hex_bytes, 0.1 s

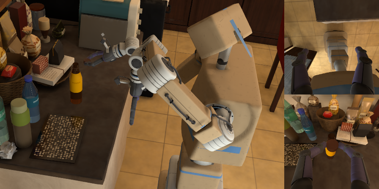R -164 1032 1535, -86 50 10, 12 0 99, 26, tips 0 -20 146, 0 23 147. L 60 978 1144, 0 100 0, 13 0 99, 126, tips 0 75 146, 0 -74 147. Camera 1292, 6 62 78, 100 -9 0

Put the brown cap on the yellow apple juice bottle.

8157F083B8048B97FCE90800800800800800800800800800800800800000800800800800800800
